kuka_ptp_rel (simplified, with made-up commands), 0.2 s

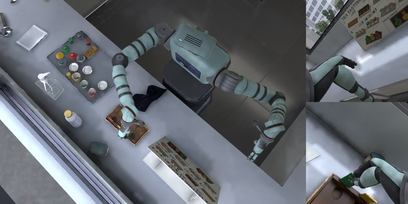R joints 103 33 -77 73 91 -80 94, 647 16 81, -8 16 -98, 100 -1 -9, 0, tips 12 34 104, 19 44 106, 5 45 105. L joints -35 57 81 124 118 -109 48, 253 564 144, 0 -1 -100, -94 -34 0, 81, tips 13 10 103, 18 -89 104, 3 -89 105. Torso joints 169. Base. Camera 781 306 1479, -26 -22 -94, -68 73 2

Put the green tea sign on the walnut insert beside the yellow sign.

R: PTP_REL {A1 0.41, A2 0.85, A3 -2.00, A4 5.33, A5 -5.97, A6 -0.28, A7 5.43}
